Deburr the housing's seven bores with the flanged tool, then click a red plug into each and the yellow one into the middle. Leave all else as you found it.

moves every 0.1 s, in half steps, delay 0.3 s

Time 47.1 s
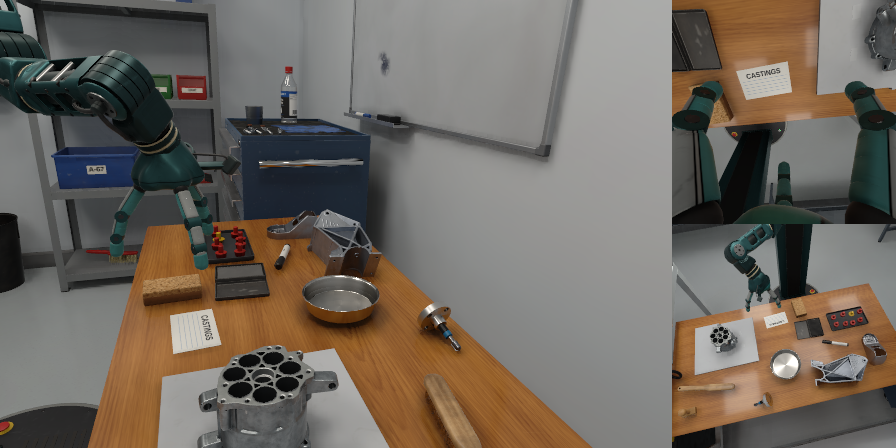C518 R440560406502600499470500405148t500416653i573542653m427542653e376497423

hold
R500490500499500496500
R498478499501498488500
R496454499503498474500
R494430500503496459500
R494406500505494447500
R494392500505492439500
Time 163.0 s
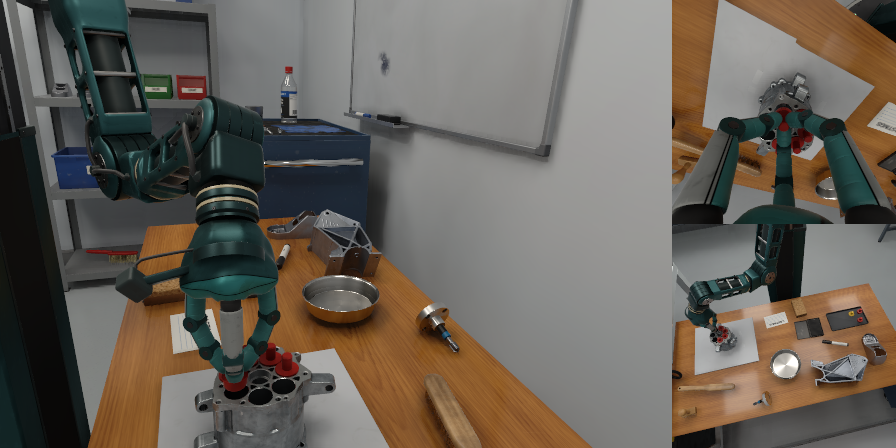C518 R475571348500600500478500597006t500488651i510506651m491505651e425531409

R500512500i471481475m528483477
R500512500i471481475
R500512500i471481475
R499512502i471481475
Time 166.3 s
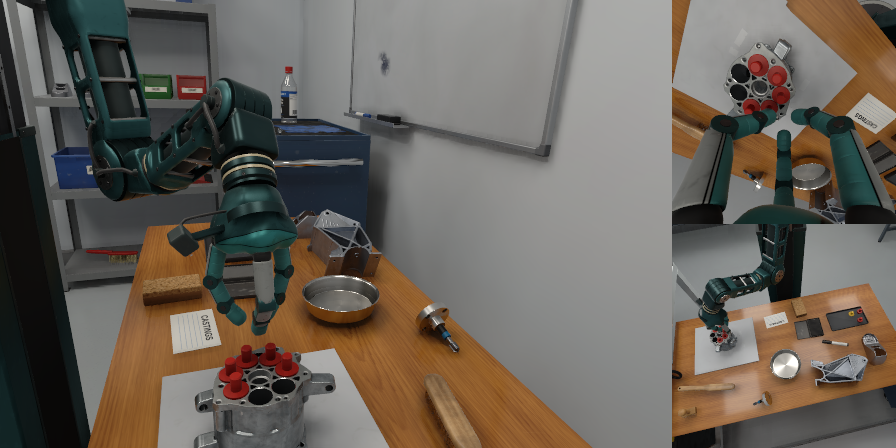C518 R478566369499600500458500591022t500480652i517510652m483510652e420534418

R500500629502464499500
R496500630502464501500
R492500629502464501500
R490502628504466499500
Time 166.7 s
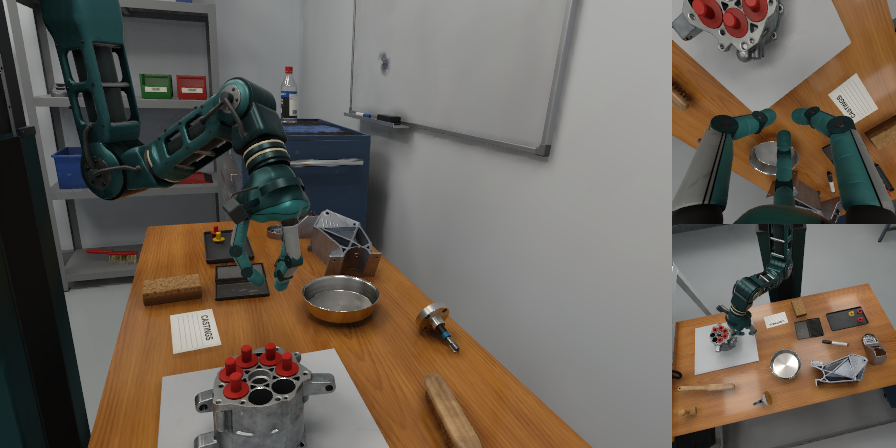C518 R479566395499600499435500576023t500480652i517510652m483510652e411536427

R485502629504466499500
R482500628502466501500
R477500629502464501500
R473500628504464501500
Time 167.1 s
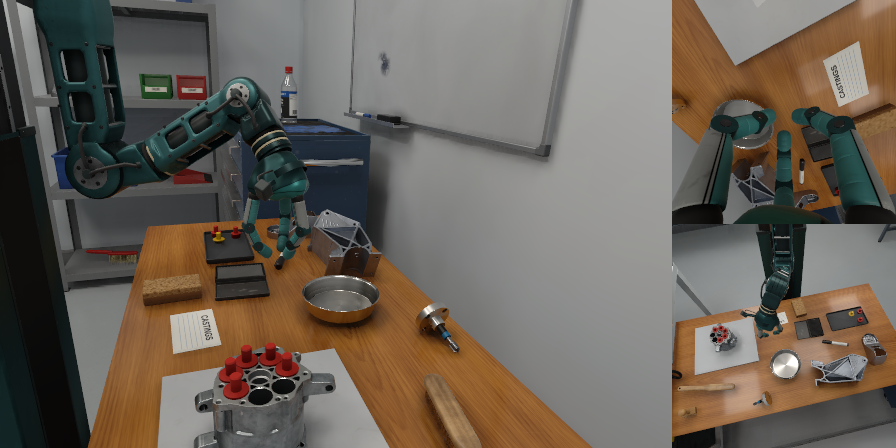C518 R478566422500600499418500557023t500480652i517510652m482510652e404536428

R471500627504466501500
R468500626502466501500
R466500625502466501500
R462500624504464501500
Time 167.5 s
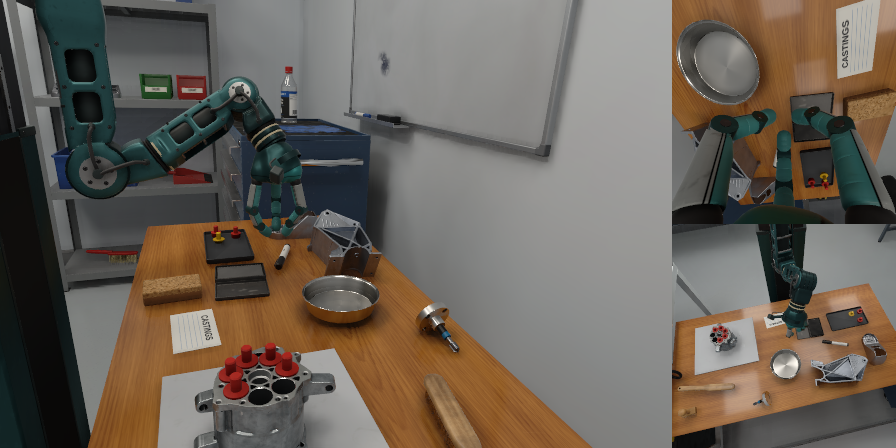C518 R473566449500600499406500534023t500480652i517510652m482510652e403536428

R458498623504464501500
R454498622502464501500
R450500621502466501500
R446500620502464501500
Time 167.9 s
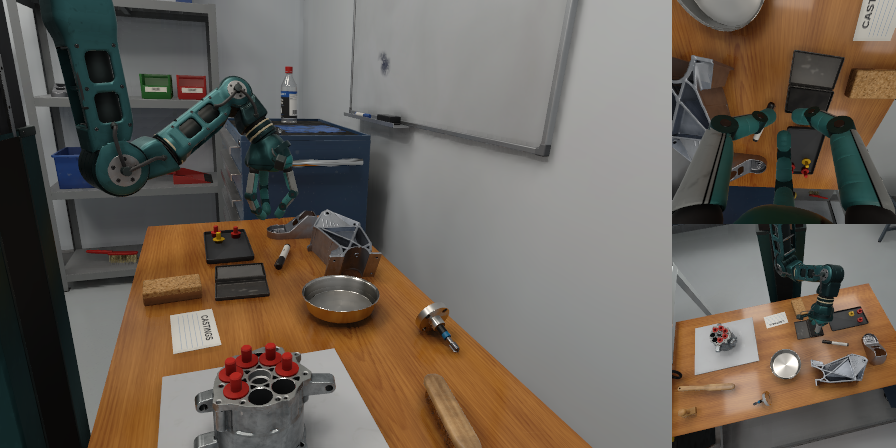C518 R465566474500600499400500510023t500480652i517510652m482510652e408536432

R443500619504464501500
R439502616504464501500
R439512611502464501500
R441526604502464501500
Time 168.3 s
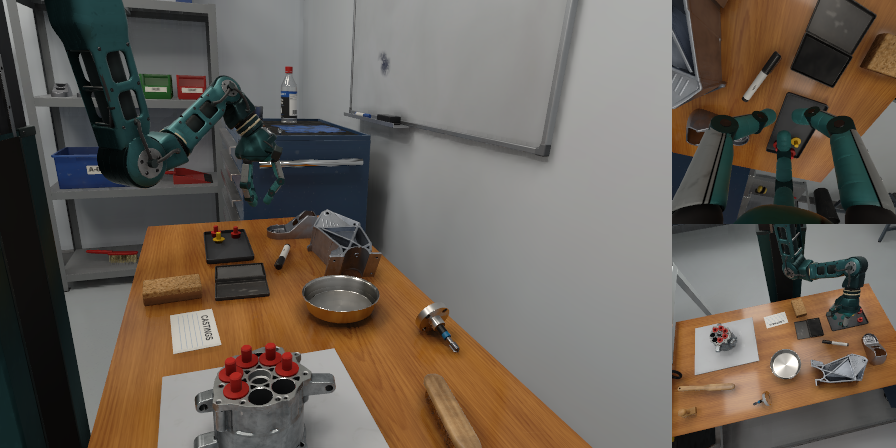C518 R455566499500600499401500484023t500480652i517510652m482510652e411535442

R445548590502468501500
R451566575502474501500
R466574553502482501500
R480572534504490501500
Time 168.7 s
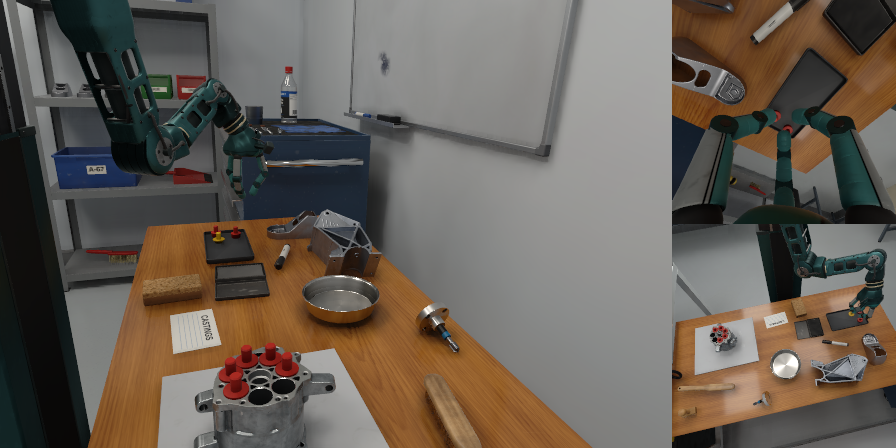C518 R442568522500600500409500459023t500480652i517510652m482510652e411532454

R491558516504494501500
R496538505502498501500
R500518500
hold
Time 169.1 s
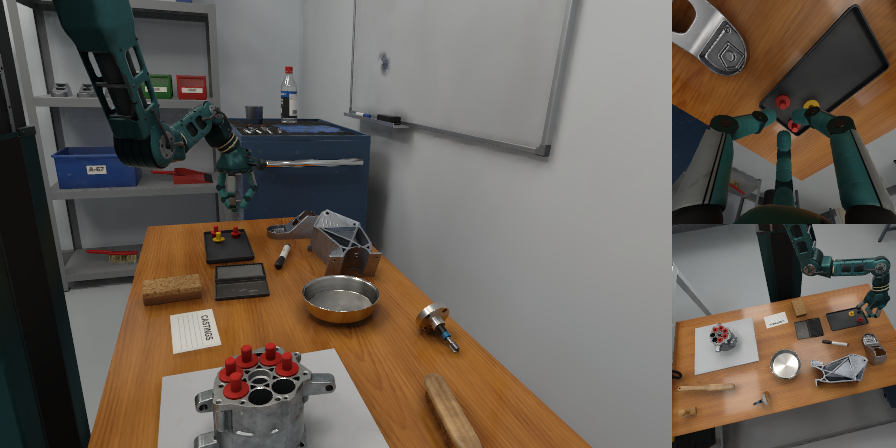C518 R434583534500600500415500447023t500480652i517510652m482510652e409530459

hold
hold
R498520499
R496538499
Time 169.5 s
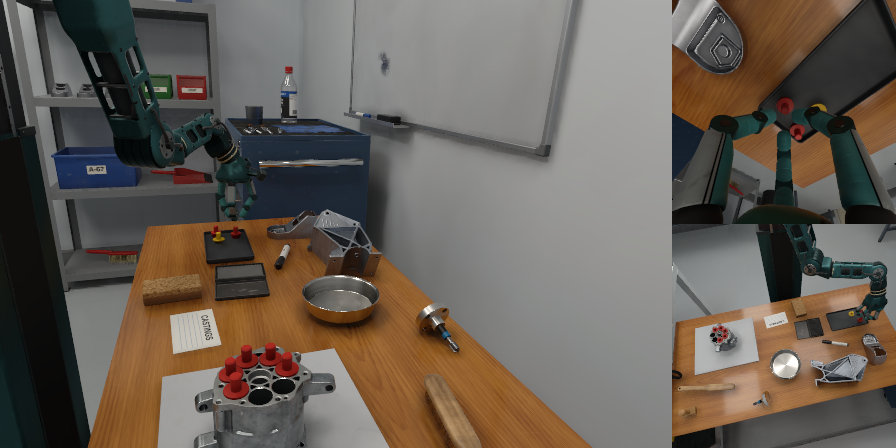C518 R434588534499600500416500446023t500480652i517510652m482510652e409530459

R496544499498498499500
R500534500t500502500i498499500m502499500
R500524500t500505500i496497500m504498500
R500516500
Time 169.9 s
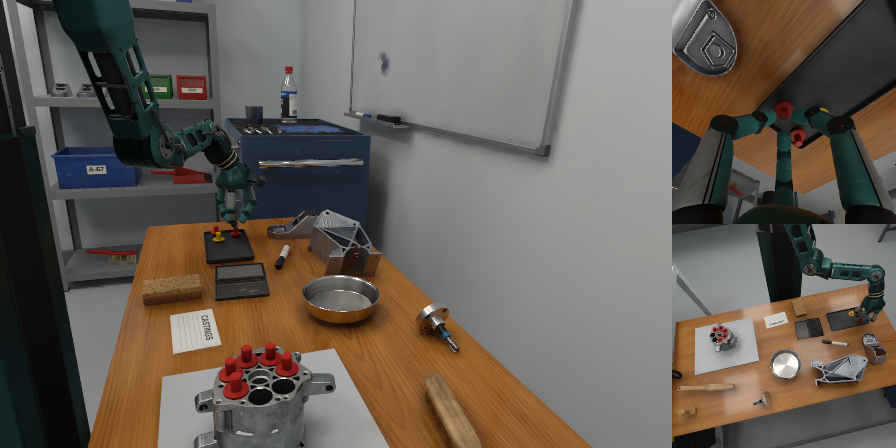C518 R433593534499600500416500446023t500480652i517510652m482510652e409530459

Rt500505500i495497500m504497500
Rt500505500i495497500m504497500
R501500498t500505500i495497500m504497500
R501500498t500505500i495497500m505497500
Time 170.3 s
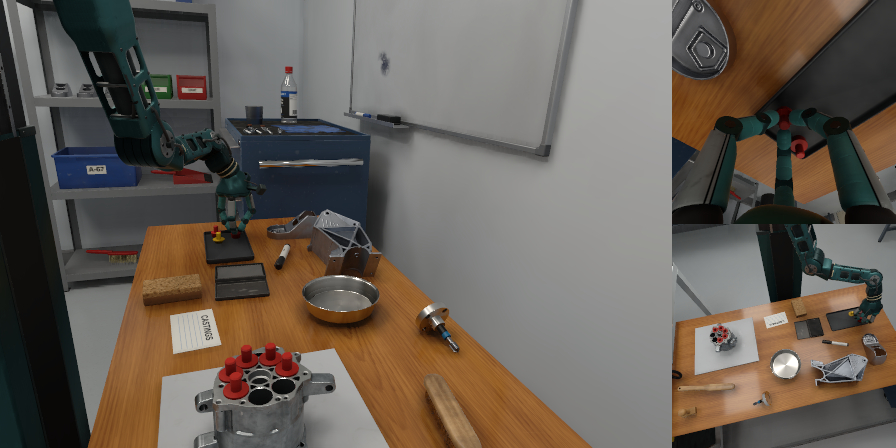C518 R433597534500600500416499445015t500485652i514508653m485508653e409530460

R501496498t500505497i492495495m508496496
R501486498t500515491i480488485m520488486
R500464500t500524483i469482473m530482474
R501438498500502500500t500525483i468482472m532482472
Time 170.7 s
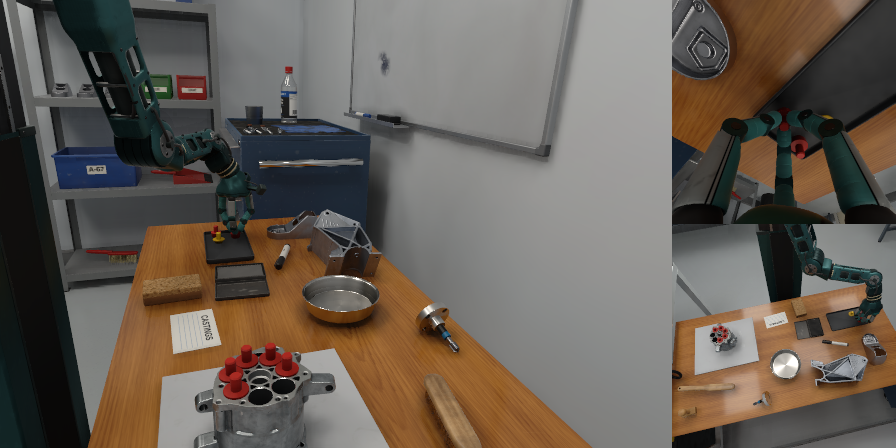C518 R433597534500600500416500445009t500488653i511506654m488507654e409530460

R504414487500506500500m531482473
R508400473500512500500
R513402450500522500500m531482474
R519412426498530499500
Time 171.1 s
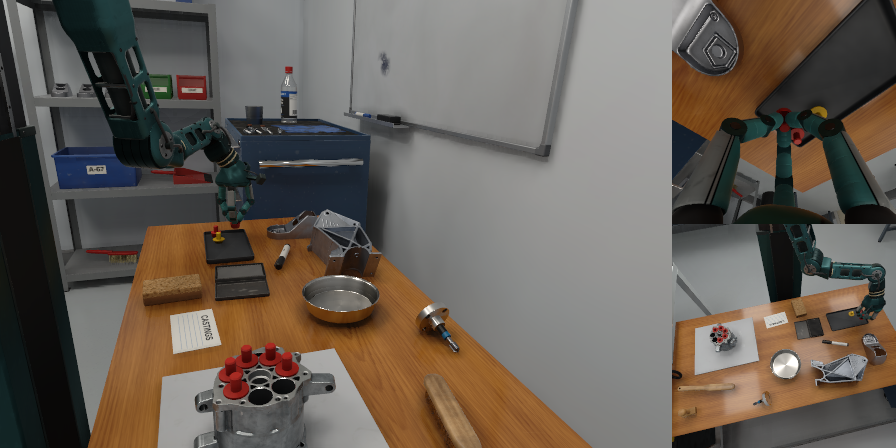C518 R433588534500600500416500446006t500490651i509505652m489506652e409530459

R525430407498538499500
R529446394498544501500
R530466384498548501500
R531482378498550501500
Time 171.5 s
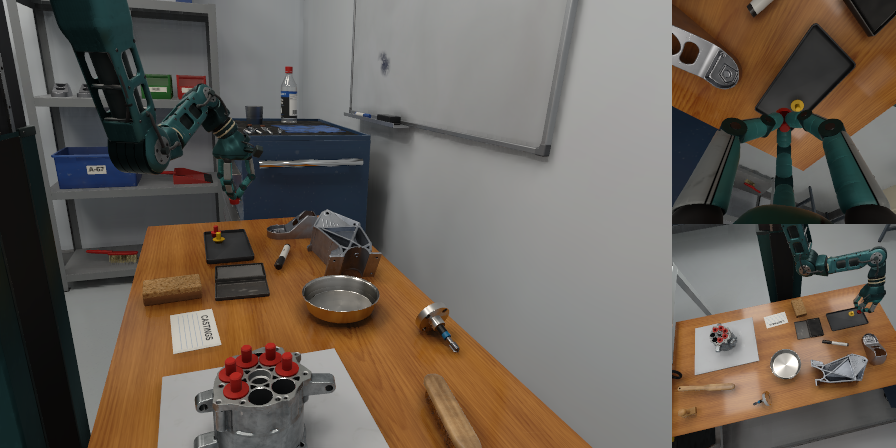C518 R437568522500600501408501461006t500490651i509505652m489506652e409532454

R534494375498552499500
R534500375498554499500
R533502372498554499500
R533502372496552499500
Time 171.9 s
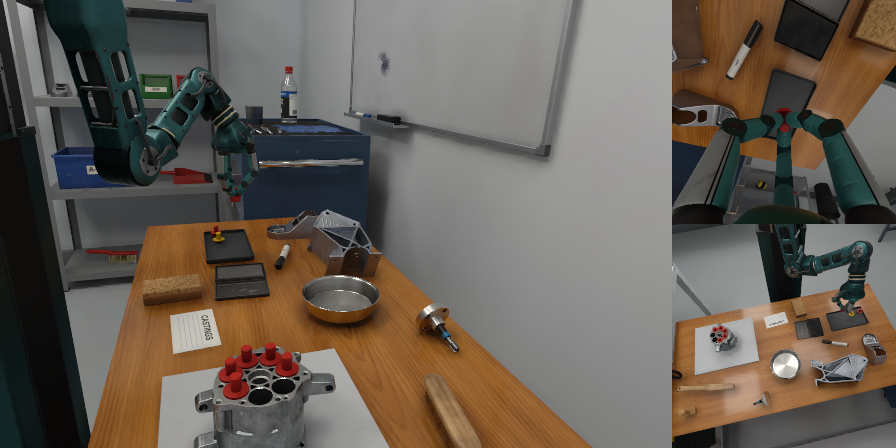C518 R443562498499600501400499494006t500490651i509505652m489506652e409535442

R535500373496552499500
R534500375498554499500
R532502374498554499500
R532502374498552499500
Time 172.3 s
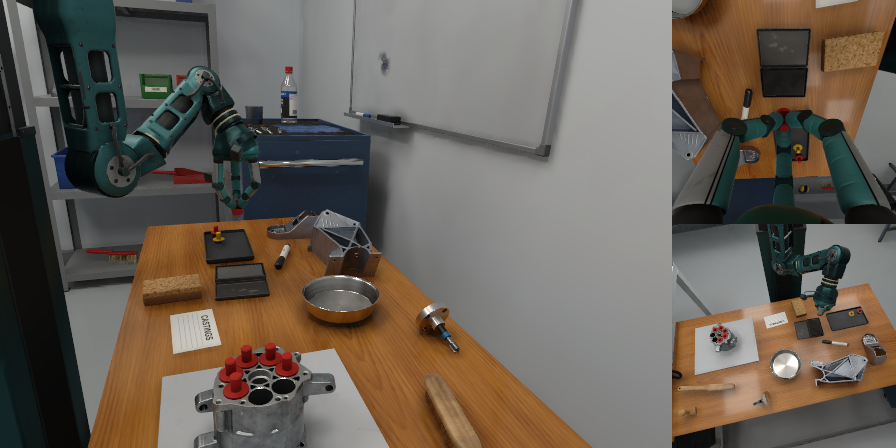C518 R449562472500600501405500531006t500490651i509505652m489506652e404536428

R532502374496552499500
R533500372496554499500
R533500372496554499500
R535502373498552499500
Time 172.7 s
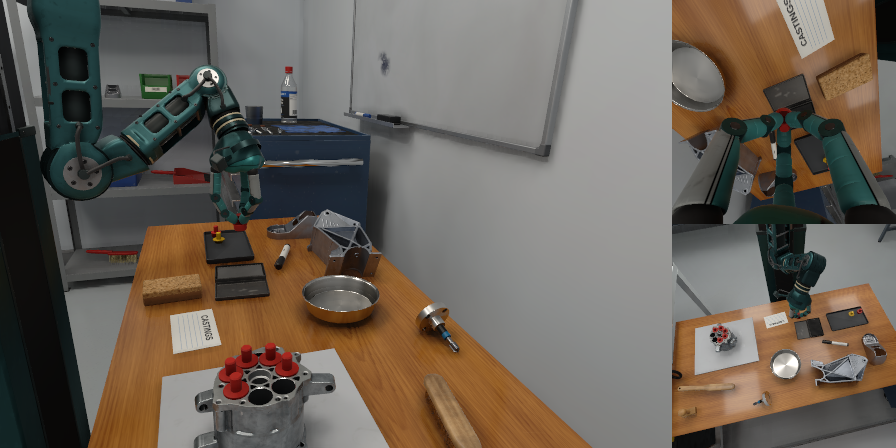C518 R456562446500600502423499564006t500490651i509505652m489506652e397536422

R535502373496552499500
R535500373496552499500
R533500372496552501500
R534500370496554501500
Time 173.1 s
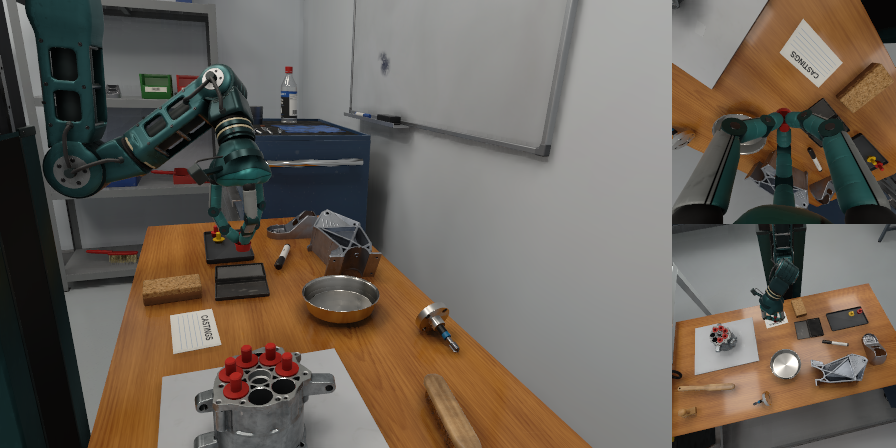C518 R463562420500600502452498588006t500490651i509505652m489506652e396536427

R534500370496554501500
R534500370498554499500
R534502370498552499500
R534502370498552499500
